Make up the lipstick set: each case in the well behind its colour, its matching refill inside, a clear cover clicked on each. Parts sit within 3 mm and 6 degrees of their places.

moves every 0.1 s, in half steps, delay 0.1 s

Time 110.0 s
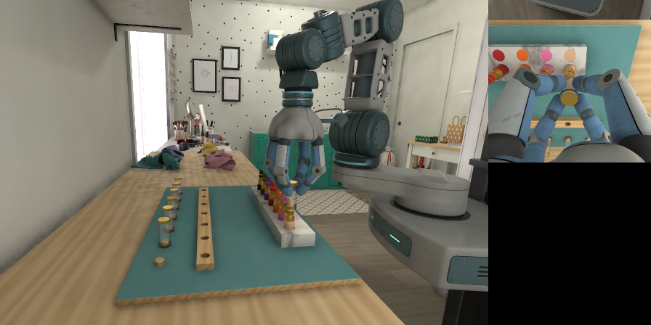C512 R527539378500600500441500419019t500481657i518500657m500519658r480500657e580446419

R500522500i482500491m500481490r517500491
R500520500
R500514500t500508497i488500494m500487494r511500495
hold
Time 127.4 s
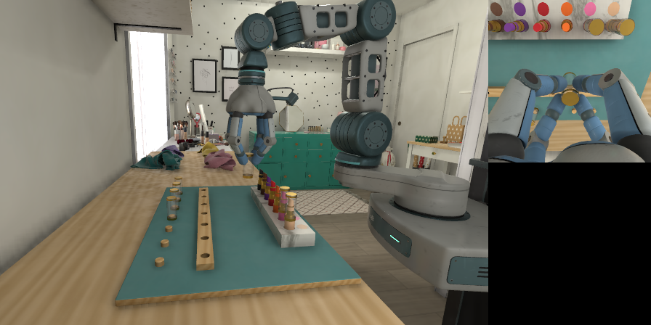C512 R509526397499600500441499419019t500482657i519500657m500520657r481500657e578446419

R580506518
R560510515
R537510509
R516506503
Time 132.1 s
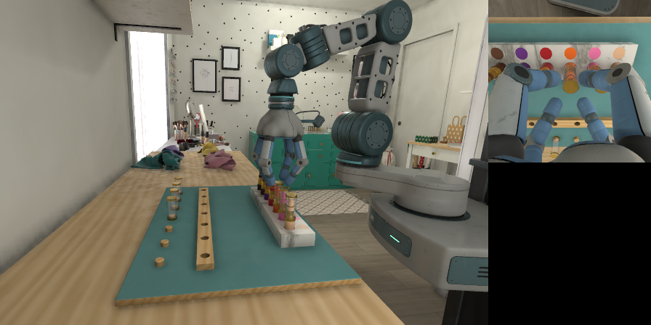C512 R520536401500600499441499419038t500471657i529500657m500528658r472500657e584446421

R406488501
R400502502
R400510500
R402514501
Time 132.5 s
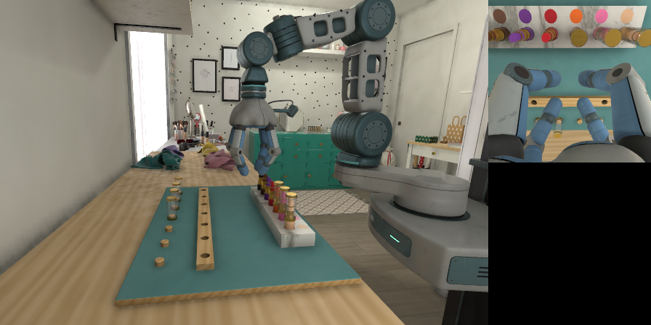C512 R504533401501600499441500419038t500471657i529500657m500528658r472500657e570447417

R402520501
R402524501
R402526501
R404530501
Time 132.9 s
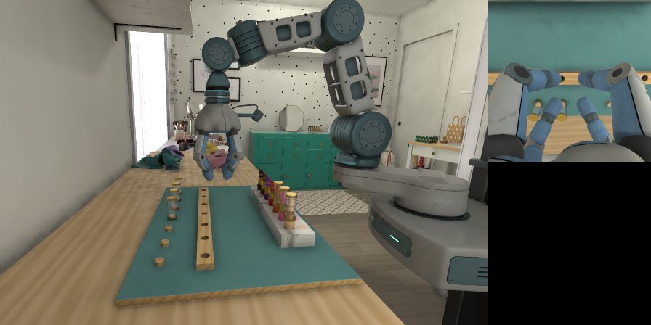C512 R483537401501600499441500419038t500471657i529500657m500528658r472500657e551451412

R408534502
R416536501
R431532500
R449528499
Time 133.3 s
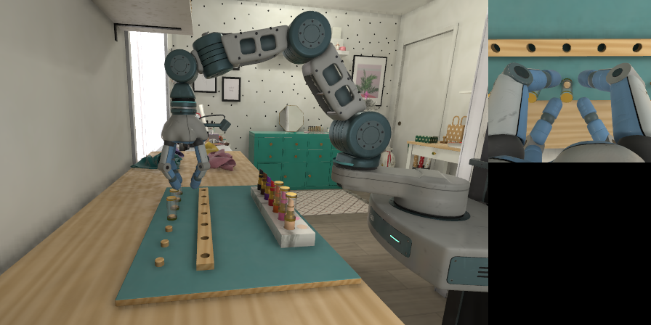C512 R462544402501600500441500419038t500471657i529500657m500528658r472500657e530462408

R470520499
R488510500
hold
hold
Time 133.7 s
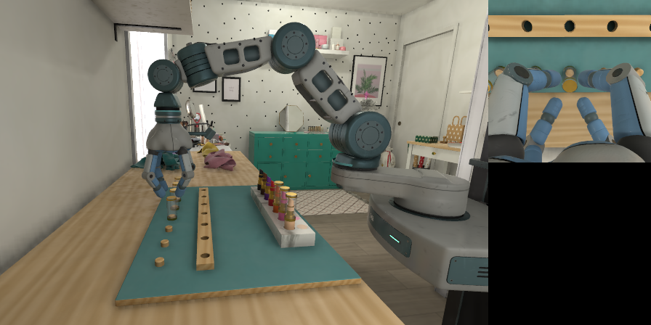C512 R457548402500600500441500419038t500471657i529500657m500528658r472500657e526465407

hold
R500512500
R500522500
R500526500
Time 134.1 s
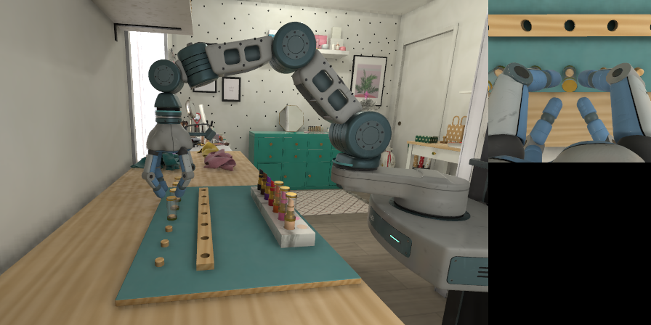C512 R457548401500600500441500419038t500471657i529500657m500528658r472500657e526465407

R500524500t500504501i496500501m500495500r504500501
R502522500
R500520500t500504500i496500500m500494500r504500500
R500512500t500506500i494500500m500494500r506500500
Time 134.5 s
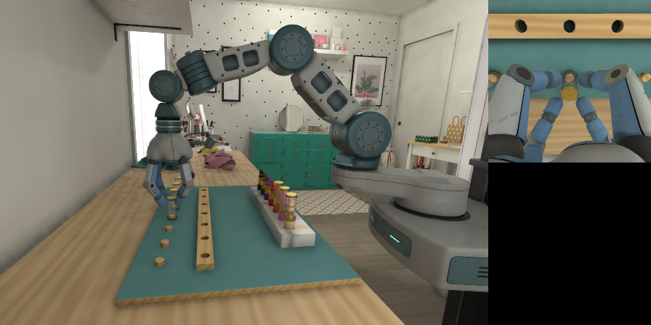C512 R457554401500600500442500419031t500475658i526500658m500525658r474500658e525466407

R500506500t500506500i494500500m500494500r506500500
Rt500505500m500494500
Rt500506500i494500500m500494500r506500500
Rt500502499i498500499m500498499r502500499
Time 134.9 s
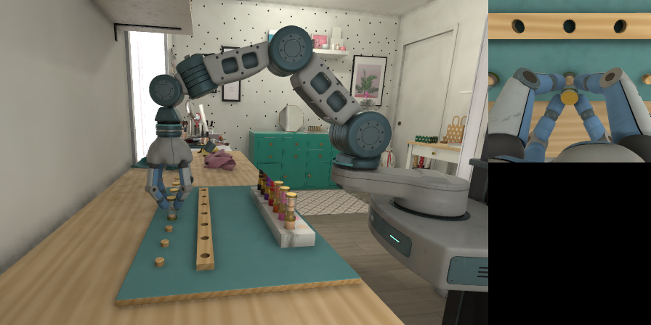C512 R457555401500600500441500419021t500480658i520500658m500520659r480500658e525467407

R500494500t500506497i492500496m500491495r508500496
R500484500t500510494i485500492m500484491r515500492e505500505
R502464500t500513493i481500490m500480489r519500490e511494506
R508446503
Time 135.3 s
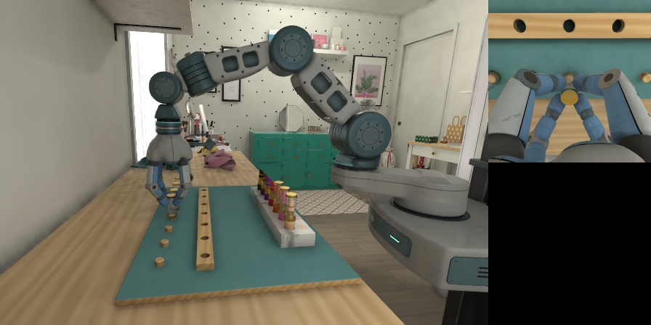C512 R457552401500600500441500419019t500481657i519500657m500519658r481500657e526466408

R522430504
R544422506
R567426510
R583438513
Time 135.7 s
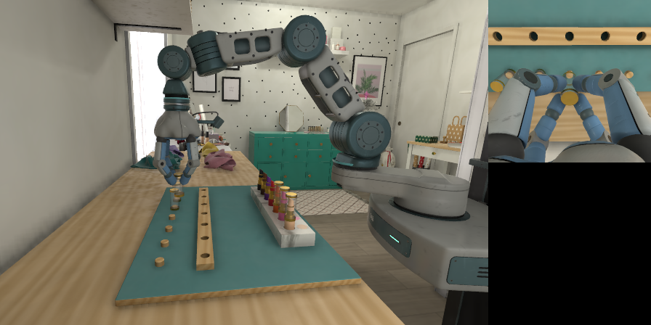C512 R465537403499600500441499419018t500481657i519500657m500519658r481500657e536458410

R595452515
R600462518
R602470518
R605478517
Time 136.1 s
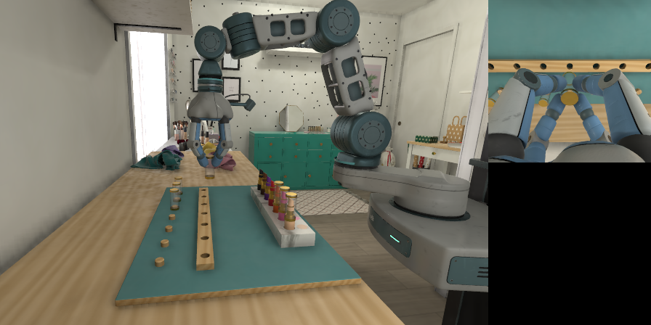C512 R483529406499600500441499419018t500481657i519500657m500519658r481500657e551451413

R605486515
R607492517
R603496516
R597500515e588498530
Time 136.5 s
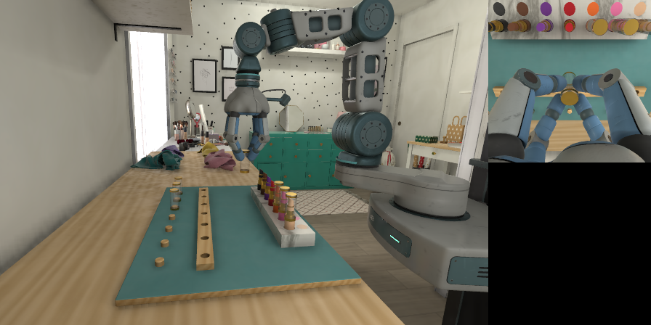C512 R507526410499600500441499419018t500481657i519500657m500519658r481500657e578446420

R581506513
R561510511
R535510506
R516506503
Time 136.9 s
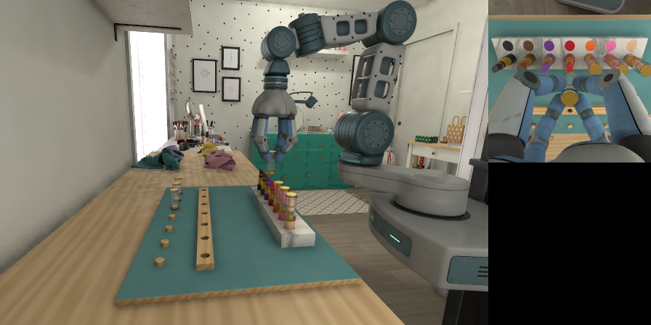C512 R520527412499600500441499419018t500481657i519500657m500519658r481500657e589447424

hold
hold
hold
R498518500
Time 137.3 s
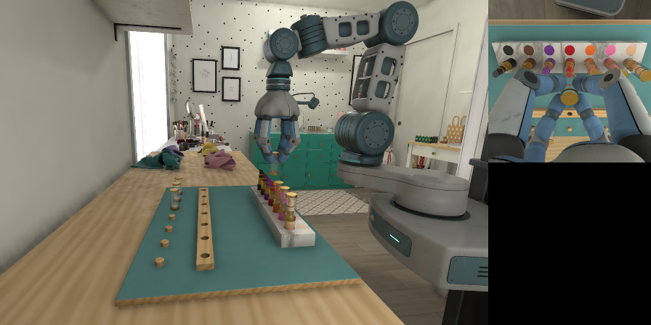C512 R521528412500600500441500419018t500481657i519500657m500519658r481500657e591447424

R498538498
R500554498
R500560500
R500550500
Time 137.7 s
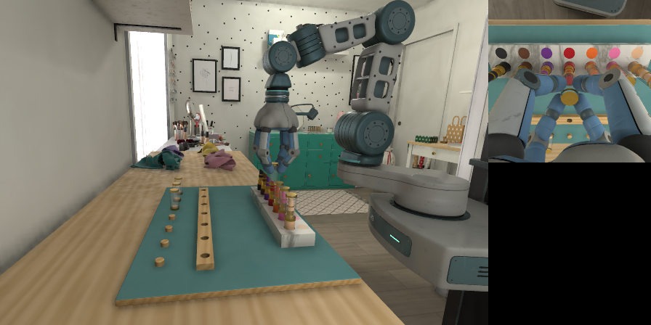C512 R521536412500600500441500419018t500481657i519500657m500519658r481500657e588447424

R500534500
R500522500
R500518500
R500512500
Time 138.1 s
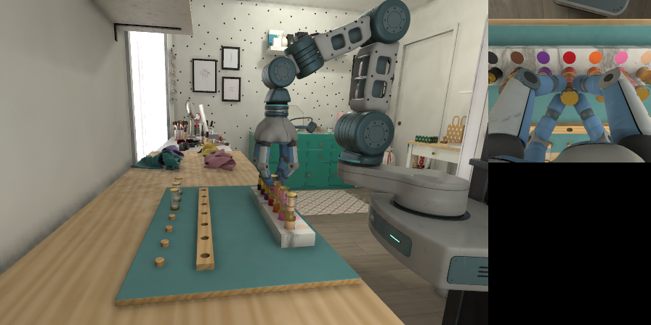C512 R521543412500600500441500419018t500481657i519500657m500519658r481500657e585446423

hold
hold
hold
R502514500
R502526500t500511495i483501491
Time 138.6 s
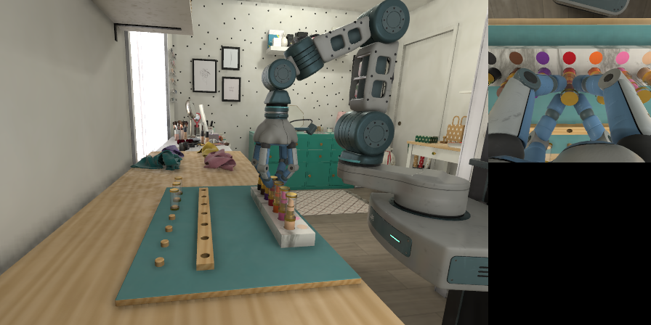C512 R521544412500600500441499419018t500481657i519500657m500518657r481500657e584446423

R502528500
R500528502
R502528502
R502526500
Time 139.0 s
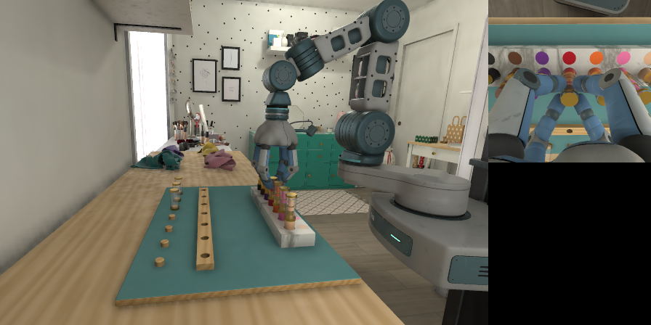C512 R521545412499600500441499419018t500481657i518500656m500518657r482500657e584446423

R502510500
R502492500
R502488500
R502486500
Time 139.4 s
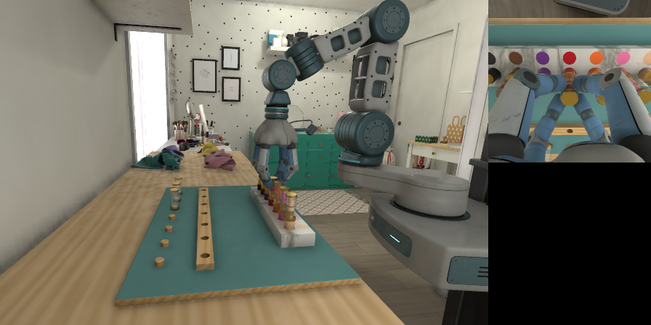C512 R521544412500600500441500419018t500481657i519500657m500518657r481500657e584446423

R500490500
hold
hold
hold
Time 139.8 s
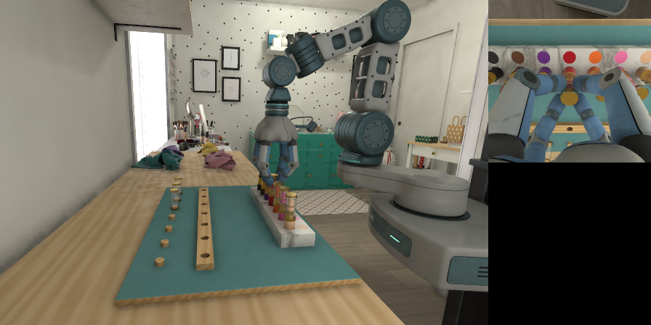C512 R521542412500600500441500419018t500481657i519500657m500518657r481500657e585446423

R500508500
R500516500t500509495i486500493m500486493r514500493
Rt500503499i495500498m500495498r505500498
R500502500t500499500i501500500m500501500r499500500
R500498500t500497500i503500500m500503500r497500500
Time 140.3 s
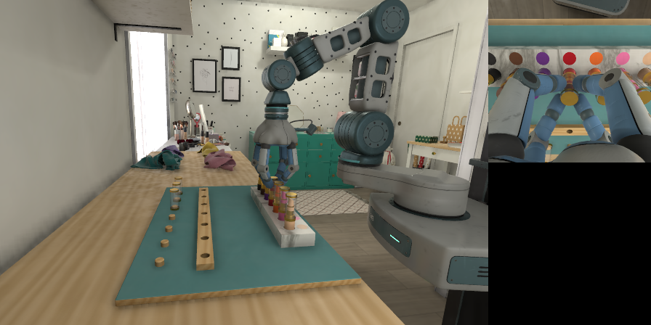C512 R521544412500600500441500419020t500480657i519500657m500519657r481500657e584446423

Rt500495500i505500500m500505500r495500500
Rt500491500i509500500m500509500r491500500
Rt500493500i507500500r493500500
Rt500496500m500505500
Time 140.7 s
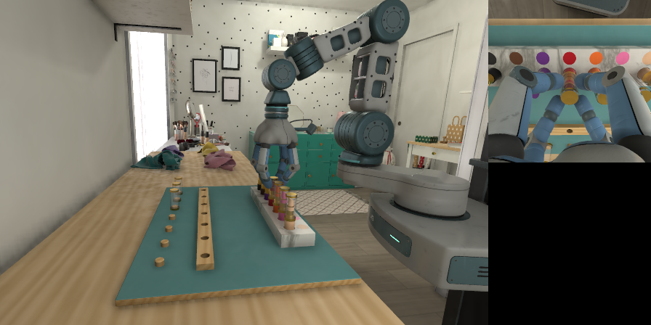C512 R521544412500600500441500419033t500473657i526500657m500525657r474500657e584446423

R500494500
R500480500
R496464501
R484446501
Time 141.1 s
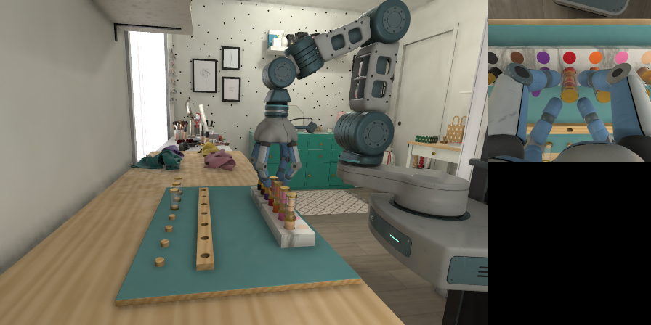C512 R521541412500600500441500419038t500471657i529500657m500529657r471500657e586446423

R461444503
R432458506
R409478508
R397496510
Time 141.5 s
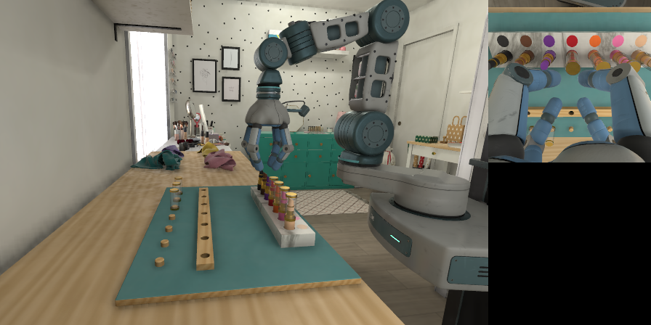C512 R511531413500600499441500419038t500471657i529500657m500529657r471500657e577446421

R397508510
R399518510
R399524508
R399528508
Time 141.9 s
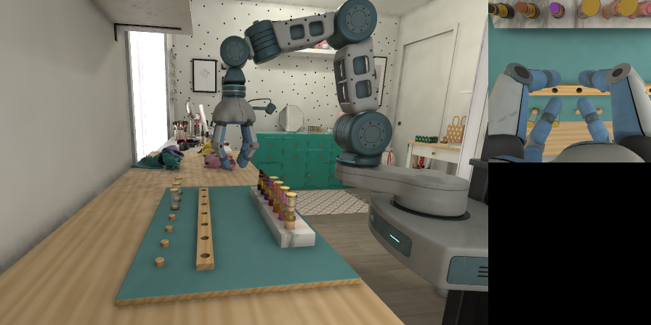C512 R489533415501600499442500419038t500471657i529500657m500529657r471500657e556450418

R399532508
R401536509
R405538507
R415540509
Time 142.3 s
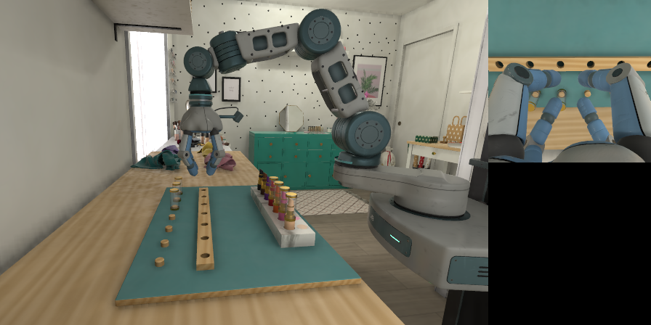C512 R469539416501600499441500419038t500471657i529500657m500529657r471500657e536459416

R430538508
R446534505
R465524502
R484512501
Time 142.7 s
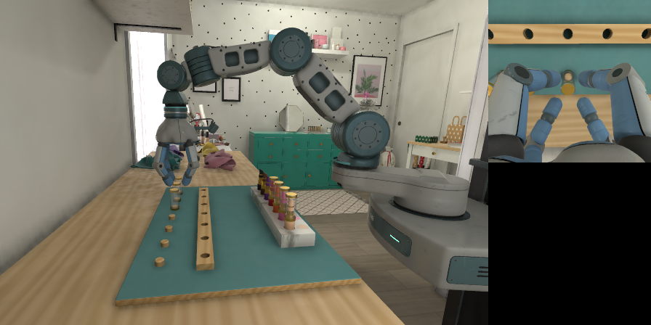C512 R455547418501600499442500419038t500471657i529500657m500529657r471500657e525467415

hold
hold
R502512500
R502522500
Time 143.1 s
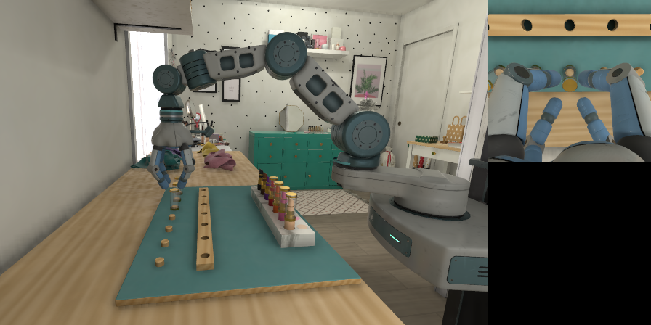C512 R454548418500600500442500419038t500471657i529500657m500529657r471500657e525468415

R500526500
R500524500t500504500i496500500m500495500r505500500
R500524500
R502520500t500504500i496500500m500495500r505500500
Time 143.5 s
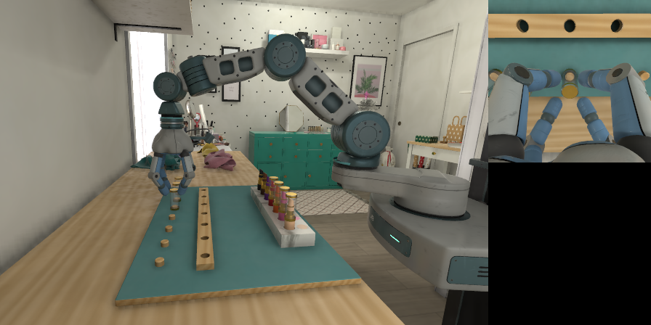C512 R454552418500600500442500419037t500472657i528500657m500528657r472500657e524469415

R500512500t500504500i496500500m500495500r505500500
Rt500504500i496500500m500495500r505500500
Rt500504500i496500500m500495500r505500500
Rt500504500i496500500m500495500r505500500
